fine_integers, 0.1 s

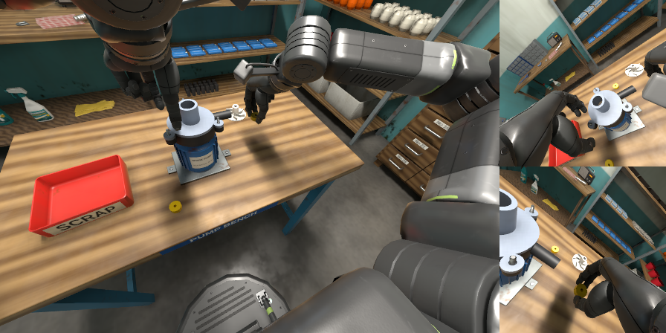R 503 -251 935, 0 0 -100, 100 0 0, 19, tips 15 30 124, 24 63 125, 6 64 125, -10 43 56, -22 42 51. L 446 -41 1040, -1 0 -100, -99 -11 1, 50, tips 14 -14 125, 24 -79 126, 6 -80 126, -10 -40 66, -22 -39 59. Base. Camera 154 -38 1244, 51 -31 -80, -43 -90 8
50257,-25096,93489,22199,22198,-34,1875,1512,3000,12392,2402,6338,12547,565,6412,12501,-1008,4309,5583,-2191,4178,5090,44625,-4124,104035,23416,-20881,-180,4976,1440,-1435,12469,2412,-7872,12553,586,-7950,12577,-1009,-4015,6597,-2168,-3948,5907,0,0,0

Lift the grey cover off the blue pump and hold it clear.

50372,-25428,88040,22210,22162,-23,422,1612,3900,12092,2302,5838,12347,565,5912,12301,-1023,4337,5566,-2129,4097,5114,48385,-6879,105313,22599,-21804,-77,5012,1454,-1408,12470,2411,-7891,12555,583,-7957,12573,-1010,-4011,6583,-2143,-3946,5875,-14,-8,1
